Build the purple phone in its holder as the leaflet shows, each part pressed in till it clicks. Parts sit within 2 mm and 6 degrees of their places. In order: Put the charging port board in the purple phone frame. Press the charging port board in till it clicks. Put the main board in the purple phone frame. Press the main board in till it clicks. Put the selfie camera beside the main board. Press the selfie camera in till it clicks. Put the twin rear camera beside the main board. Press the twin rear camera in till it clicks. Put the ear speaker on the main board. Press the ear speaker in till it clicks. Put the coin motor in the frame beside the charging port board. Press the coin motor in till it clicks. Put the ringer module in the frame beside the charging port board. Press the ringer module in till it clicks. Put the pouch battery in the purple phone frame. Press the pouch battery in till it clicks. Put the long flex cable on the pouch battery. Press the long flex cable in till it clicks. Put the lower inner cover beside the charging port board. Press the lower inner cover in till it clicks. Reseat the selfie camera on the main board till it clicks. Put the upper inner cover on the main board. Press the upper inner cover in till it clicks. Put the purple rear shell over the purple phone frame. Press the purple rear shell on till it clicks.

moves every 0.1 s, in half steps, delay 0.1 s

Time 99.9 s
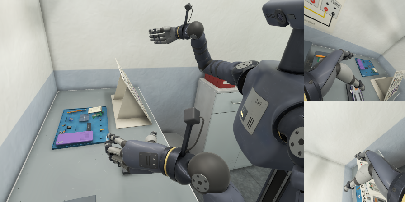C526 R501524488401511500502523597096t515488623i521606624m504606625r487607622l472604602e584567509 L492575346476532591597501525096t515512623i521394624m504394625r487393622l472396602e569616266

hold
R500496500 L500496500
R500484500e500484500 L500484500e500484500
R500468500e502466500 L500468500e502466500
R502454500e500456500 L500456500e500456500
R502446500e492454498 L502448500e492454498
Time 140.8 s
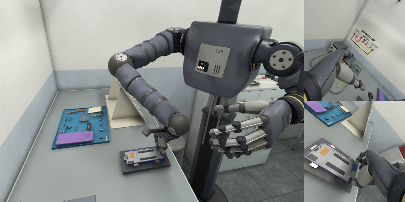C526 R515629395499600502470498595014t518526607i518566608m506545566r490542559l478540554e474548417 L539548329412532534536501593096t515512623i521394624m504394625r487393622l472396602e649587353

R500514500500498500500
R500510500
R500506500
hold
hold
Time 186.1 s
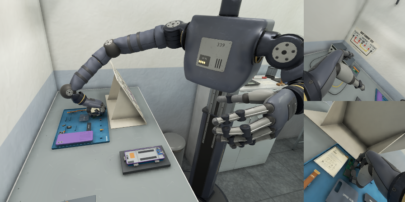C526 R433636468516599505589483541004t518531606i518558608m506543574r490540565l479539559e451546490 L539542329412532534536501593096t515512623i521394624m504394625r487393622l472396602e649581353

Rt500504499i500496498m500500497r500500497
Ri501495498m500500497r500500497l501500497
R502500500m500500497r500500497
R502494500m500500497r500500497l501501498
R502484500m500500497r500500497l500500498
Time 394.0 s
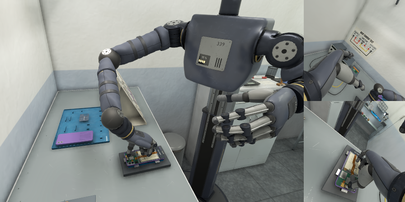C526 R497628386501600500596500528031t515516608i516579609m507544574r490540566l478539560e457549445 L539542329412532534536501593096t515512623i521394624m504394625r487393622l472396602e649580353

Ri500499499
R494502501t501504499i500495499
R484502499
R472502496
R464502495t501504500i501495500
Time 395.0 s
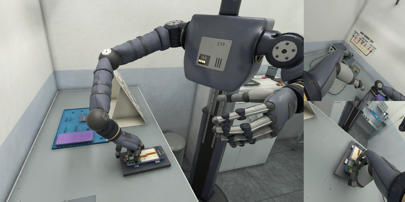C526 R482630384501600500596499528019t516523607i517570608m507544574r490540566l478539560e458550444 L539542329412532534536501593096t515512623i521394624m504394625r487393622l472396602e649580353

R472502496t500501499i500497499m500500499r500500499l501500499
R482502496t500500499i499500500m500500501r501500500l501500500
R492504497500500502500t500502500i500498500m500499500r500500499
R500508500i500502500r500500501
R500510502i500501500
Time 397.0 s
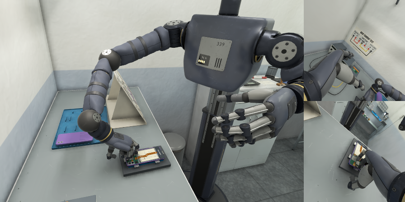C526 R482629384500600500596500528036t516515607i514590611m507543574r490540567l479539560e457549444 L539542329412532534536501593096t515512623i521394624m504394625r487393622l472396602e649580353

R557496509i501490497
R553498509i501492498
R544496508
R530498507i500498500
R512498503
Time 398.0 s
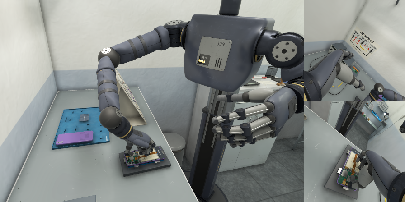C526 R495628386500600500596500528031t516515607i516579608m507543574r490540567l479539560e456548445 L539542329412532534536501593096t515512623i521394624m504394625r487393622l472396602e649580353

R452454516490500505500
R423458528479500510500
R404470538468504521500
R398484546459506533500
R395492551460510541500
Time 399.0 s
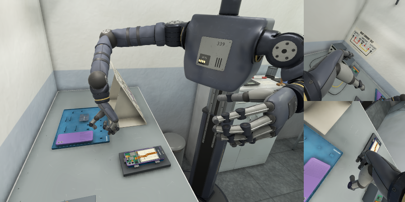C526 R448617407455583466586551511031t516515607i516579608m507543574r490540567l479539560e449533491 L539542329412532534536501593096t515512623i521394624m504394625r487393622l472396602e649580353

R415504579520502504500e505484533
R420504586525500494500
R426508592530498476500
R432510595531498461500
R442514591528498454500
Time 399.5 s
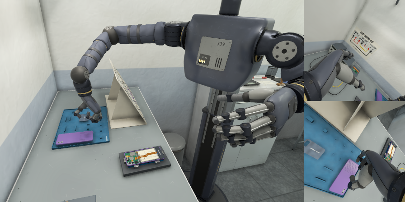C526 R424619434467593487591535523031t516515607i516579608m507543574r490540567l479539560e449531494 L539542329412532534536501593096t515512623i521394624m504394625r487393622l472396602e649580353

R452516588524498452500r500500499
R460524587518500457500
R467538585511500467500
R478546568506500478500
R489546539503500490500
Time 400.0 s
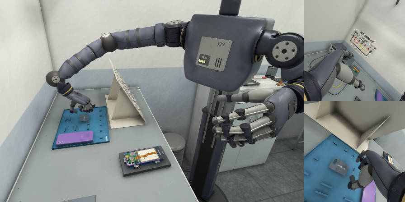C526 R416626456501600499596500526031t516515607i516579608m507543574r490540566l479539560e449542482 L539542329412532534536501593096t515512623i521394624m504394625r487393622l472396602e649580353

R495532516
R498514504
R500502502502500502500
hold
hold
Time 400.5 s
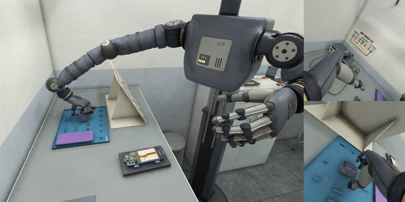C526 R415631460503600501596497526031t516515607i516579608m507543574r490540566l479539560e450545479 L539542329412532534536501593096t515512623i521394624m504394625r487393622l472396602e649580353

R498504502
R498512504
R500520504
R500522504
R500518504
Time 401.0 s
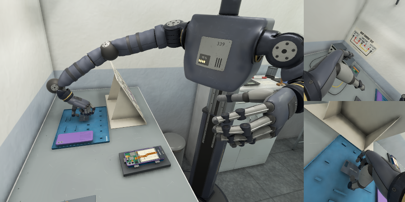C526 R415635461503600501596497526031t516515607i516579608m507543574r490540566l479539560e451548477 L539542329412532534536501593096t515512623i521394624m504394625r487393622l472396602e649580353

R500514502
hold
R500502500
hold
hold
Rt500501500i500499499
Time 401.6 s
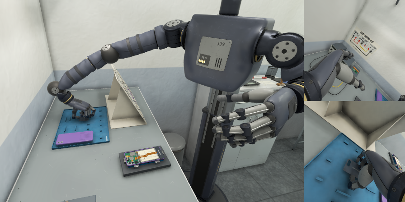C526 R415637461503600501596497526031t516515607i516579608m507543574r490540566l479539560e451550475 L539542329412532534536501593096t515512623i521394624m504394625r487393622l472396602e649580353

Rt501505499i501495499
hold
Rt501505499i501495500
Rt500500499i500499500
Rt500502500i500498499m500500499r500500499l500500499
Rm500500497r500500497l500500498
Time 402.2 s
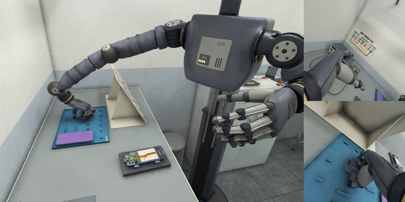C526 R415637461503600501596497526025t516519606i516575608m507543574r490540566l479539559e451550475 L539542329412532534536501593096t515512623i521394624m504394625r487393622l472396602e649580353

Rl500500497
Ri500498500m500500497r500500497
Rm500500498r500501498l500501498
Rm500501498r500501498
R500500500l500501499
R500496500
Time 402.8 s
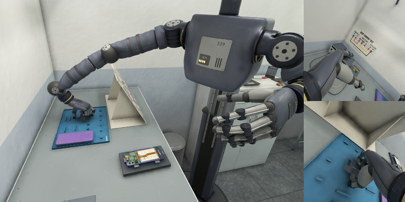C526 R415637461503600501596497526025t516519607i516575608m507544569r490541561l479540556e451550476 L539542329412532534536501593096t515512623i521394624m504394625r487393622l472396602e649580353

R500488500
R500476500
R500472500
R502474500
R502482500
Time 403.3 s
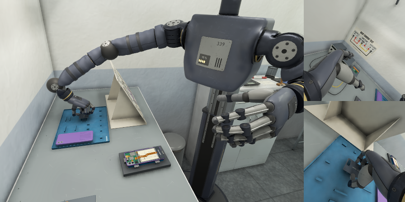C526 R415631461502600501596497526025t516519607i516574608m507544569r490541561l478540555e450545480 L539542329412532534536501593096t515512623i521394624m504394625r487393622l472396602e649580353

hold
hold
R498496498
R499480492500496500500
R496460480500488504500
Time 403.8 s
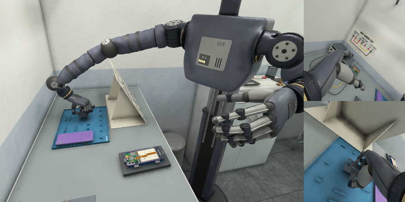C526 R414627459502600501596498529025t516519607i516574608m507544569r490541561l478540555e449543481 L538542329412532534536501593096t515512623i521394624m504394625r487393622l472396602e649580353

R490452447499474512500
R487454415496458522500
R488466401495446532500e490454473
R492480401495440540500e492460477
R498490407496438544500
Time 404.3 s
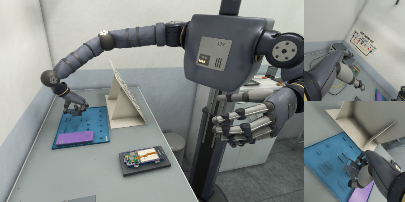C526 R411619438480598494575519563025t516519607i516574608m507544569r490541561l478540555e447533477 L539542329412532534536501593096t515512623i521394624m504394625r487393622l472396602e649580353

R503494416498436544500
R509496420501434540500
R515498423505434539500
R523500422509434535500
R533500420515432531500
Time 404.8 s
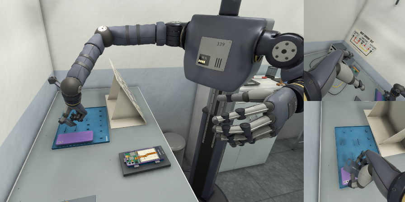C526 R413617415455585475513535593025t516519607i516574608m507544569r490541561l478540555e447529468 L539542329412532534536501593096t515512623i521394624m504394625r487393622l472396602e649580353

R545500422520432528500
R557500425524432524500
R570500432526432522500e516496427
R581500439528432522500e518496433
R591502447529432516500e516512449
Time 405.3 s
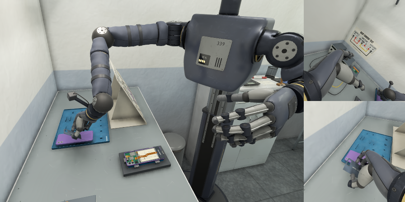C526 R430617395456582464447509584025t516519607i516574608m507544569r490541561l478540555e451528450 L539542329412532534536501593096t515512623i521394624m504394625r487393622l472396602e649580353

R594504458533432511500e516510457
R591502468538434503500e518494453
R586502475541438495500e518476453
R584504479543438490500e515476463
R584504481545438486500e510492479
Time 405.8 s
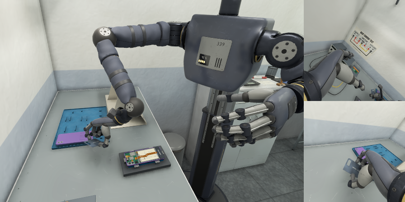C526 R455619387477594474407487535025t516519607i516574608m507544569r490541561l478540555e455526439 L539542329412532534536501593096t515512623i521394624m504394625r487393622l472396602e649580353

R586508485544440484500e510496481
R591514488542440483500
R597520488537444485500
R599530490531450487500
R575538496519466492500
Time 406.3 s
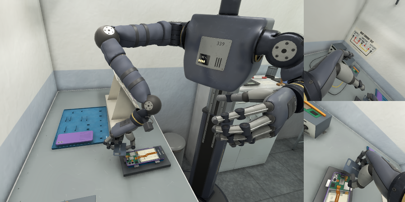C526 R484625384497600505403499475025t516519607i516574608m507544569r490541561l478540555e461526429 L539542329412532534536501593096t515512623i521394624m504394625r487393622l472396602e649580353

R540538499506482497500e513534485
R516524501502492498500e504528498
hold
R498500500
hold
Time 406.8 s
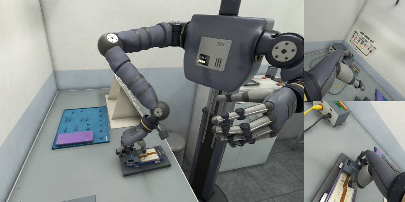C526 R487629384498600507405500470025t516519607i516574608m507544569r490541561l478540555e463531426 L538542329412532534536501593096t515512623i521394624m504394625r487393622l472396602e649580353

R500500500498500500500
R500504500494498497500
R498510500490496497500
R498510500
R500506500
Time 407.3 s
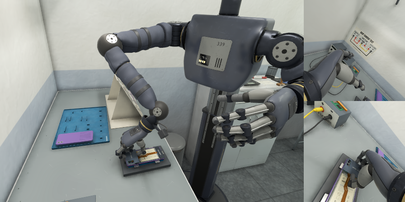C526 R487631384499600502405500469025t516519607i516574608m507544569r490541561l478540555e462532428 L538542329412532534536501593096t515512623i521394624m504394625r487393622l472396602e649580353

R502504498498500498500
hold
R500500500500500500500
hold
hold
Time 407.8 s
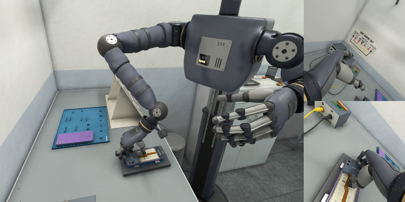C526 R487631384500600502405500469025t516519607i516574608m507544569r490541561l478540555e462532428 L539542329412532534536501593096t515512623i521394624m504394625r487393622l472396602e649580353

Rt500501500i500499500
Rt500499500i500501500
Rt499498501i500502500
Rt499496502i499504500
Rt499496502i499504501
Rt500497501i499503502m500500501r500500501l500500501
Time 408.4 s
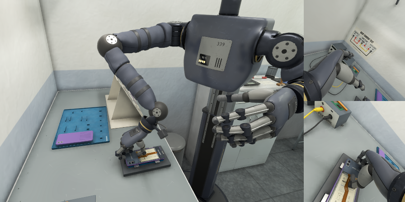C526 R487631384499600502405500469028t515517608i516577608m507544569r490541561l478540555e462532428 L539542329412532534536501593096t515512623i521394624m504394625r487393622l472396602e649580353

hold
Rt501497501i500501501
R500498500m500500501
R500494500
R500490500t500498501
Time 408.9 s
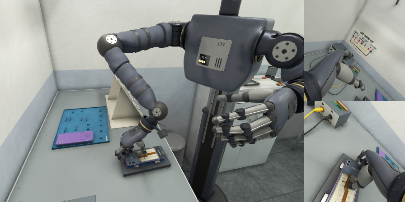C526 R487630384500600502405500469033t515514609i516580610m507544570r490541562l478540556e462532428 L539542329412532534536501593096t515512623i521394624m504394625r487393622l472396602e649580353

R500488500t499500500m500500502r500500502l500500501
Rt500501500m500500503l501499502
Rl501499503
Rm500500502r500500502
hold
Rt501503497i501496498r500499502
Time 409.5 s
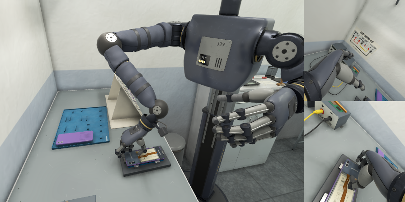C526 R487629384500600502405500469032t515514609i516580610m507544574r490541565l479539559e461531428 L539542329412532534536501593096t515512623i521394624m504394625r487393622l472396602e649580353

Rt502512497i502488498
hold
R500500500498500500500t501511499i501489499
R500502500t500507500i500495500
R500502502498500502500t500504500i500495500
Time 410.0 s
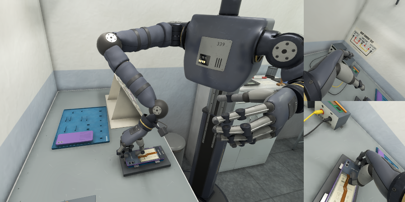C526 R487629384499600501405500469011t517529606i517565608m507544574r490540566l479539559e461531429 L539542329412532534536501593096t515512623i521394624m504394625r487393622l472396602e649580353

Rt500503500i500496500
R500502500t500495499i500498499r500500499
R500502500498500502500t500499499i501495498m500500498r500500498l500500498
R500502500t500502500i500499500m500500501r500501500l500500501
Rt501503501r500500501l500500501
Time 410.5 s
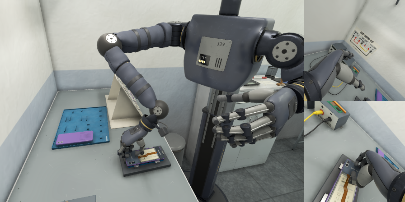C526 R487630384498600499405498469007t517530606i518561607m507544573r490540565l479539559e462532428 L539542329412532534536501593096t515512623i521394624m504394625r487393622l472396602e649580353

Rt501503500l500500501
R502502500i500498499m500500499r500500499l500500499
Rt500502500i500500501m499500500r499500500l500500499
R500504500t500501499i500498499m500500499r500500499
R500506500t500500501i500501501m500500501r500500501l500500501
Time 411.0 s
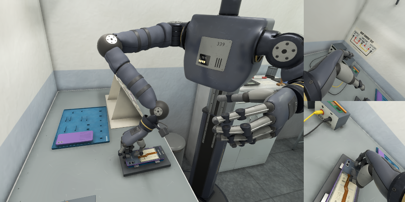C526 R487630384498600499405498469005t518532606i518561608m506544574r490540566l479539559e462532428 L539542329412532534536501593096t515512623i521394624m504394625r487393622l472396602e649580353

R500508500
R500506500t500500501
R500506502
R500506502500506500500
R500506502500512500500
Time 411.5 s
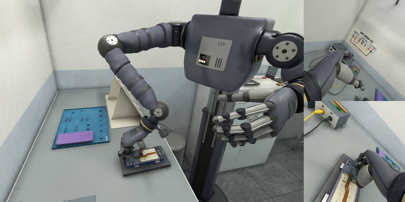C526 R487631384498600499405498470005t518533606i518561607m507544574r490540567l478539560e462533428 L539542329412532534536501593096t515512623i521394624m504394625r487393622l472396602e649580353

R500506502500514500500
R500506502500514500500i499501501
R500506502500514500500
R500506502502514500500i499502501
Rt501499501
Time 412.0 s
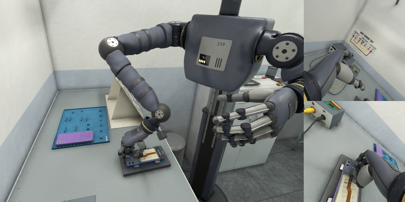C526 R487631384497600499401497483004t517533606i518561607m507544574r490540567l478539560e463535427 L539542329412532534536501593096t515512623i521394624m504394625r487393622l472396602e649580353

Rt501498501
R498502502
R498498502
R500494502
R500490500
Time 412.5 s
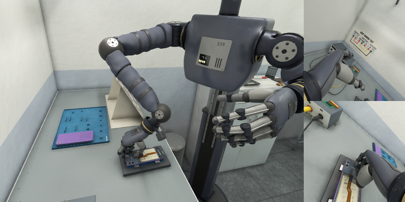C526 R487630384497600500401497483007t518531607i518563608m507544575r490540567l478539560e463535427 L538542329412532534536501593096t515512623i521394624m504394625r487393622l472396602e649580353

R500492500t500501500i500499500
hold
hold
hold
R498500498
R498502498
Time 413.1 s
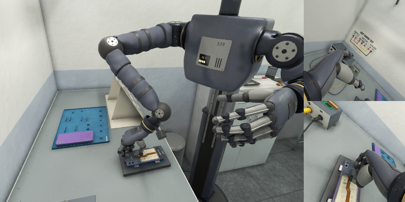C526 R487629384497600500401497483005t518532607i518562608m507544575r490540567l478539560e463534427 L539542329412532534536501593096t515512623i521394624m504394625r487393622l472396602e649580353

R500504498
R500506500
R500506500
R500506502
R500506502
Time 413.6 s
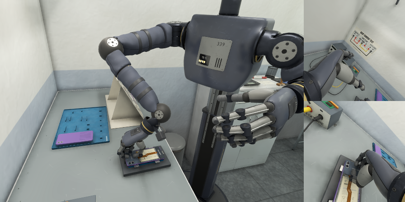C526 R487631384497600500401497483005t518532607i518562608m507544575r490540567l478539560e463535427 L539542329412532534536501593096t515512623i521394624m504394625r487393622l472396602e649580353

R502506502498502500500
R502506502500508500500
R502506504500512500500
R502506504500516500500
R502506504500516500500
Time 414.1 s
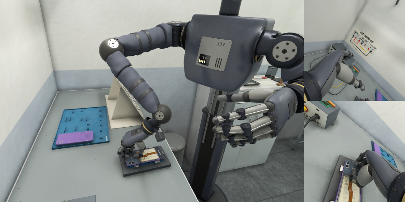C526 R487631384497600499400497492004t517533606i518561607m507544575r490540567l478539560e464537427 L539542329412532534536501593096t515512623i521394624m504394625r487393622l472396602e649580353

R502506504
Rt500498501
R500502502502502498500
R500498502
R500494502500500500500
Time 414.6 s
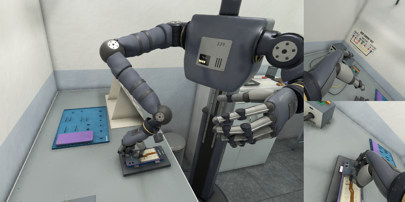C526 R487631384498600500400498496006t517532606i518561608m507544575r490540567l478539560e464537427 L539542329412532534536501593096t515512623i521394624m504394625r487393622l472396602e649580353

R502490502
R500490500t500501500
Rt500501500
R500500500
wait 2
R500502498
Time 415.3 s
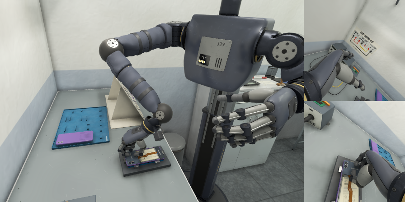C526 R487629384497600499400497496005t517532607i518562608m507544575r490540567l478539560e464536427 L539542329412532534536501593096t515512623i521394624m504394625r487393622l472396602e649580353

R498504496
R498506498
R500506500
R502508500
R500510500
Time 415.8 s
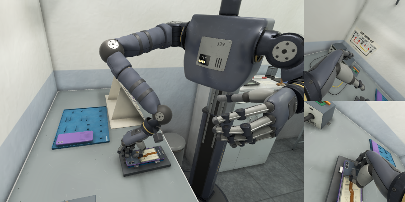C526 R487631384497600499400497496005t517532606i518562608m507544575r490540567l478539560e464537426 L539542329412532534536501593096t515512623i521394624m504394625r487393622l472396602e649580353

R500512500
R500516500
R500518502
R500520502e501522506
Re499522508
